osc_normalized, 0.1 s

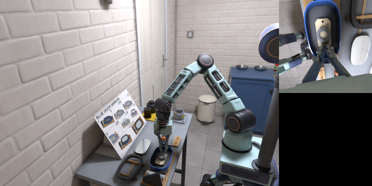R 395 145 869, -1 0 -100, 98 22 -1, 9. Base. Camera 107 967 1601, 42 -82 -40, -90 -43 -6

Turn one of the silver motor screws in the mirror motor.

[-0.009, 0.001, 0.001, 0.000, -0.001, -0.332, 0.90, 0.000, 0.000, 0.000]
